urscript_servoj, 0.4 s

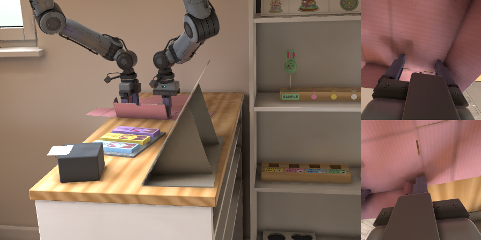R joints 9 13 -39 72 -41 -65 80, 362 -105 24, 0 0 -100, -7 -100 0, 0. L joints 25 8 -54 53 -45 -53 -5, 410 64 14, 0 -1 -100, -100 7 0, 80. Torso joints 726. Base. Camera -1436 -648 534, 93 25 -28, 25 -97 -5
servoj([0.1650, 0.2304, -0.6781, 1.2488, -0.7170, -1.1373, 1.3954]) # right
rq_move(255) # right
servoj([0.4450, 0.1340, -0.9339, 0.9192, -0.7887, -0.9337, -0.0935]) # left
rq_move(38) # left
set_torso([0.726])
set_base([0.000, 0.000, 0.0000])

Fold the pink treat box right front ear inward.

servoj([0.1812, 0.2658, -0.5707, 1.2351, -0.8073, -1.1217, 1.3656]) # right
servoj([0.4381, 0.1362, -0.9501, 0.9035, -0.7631, -0.9167, -0.1053]) # left
rq_move(37) # left
set_base([0.000, 0.000, 0.0001])
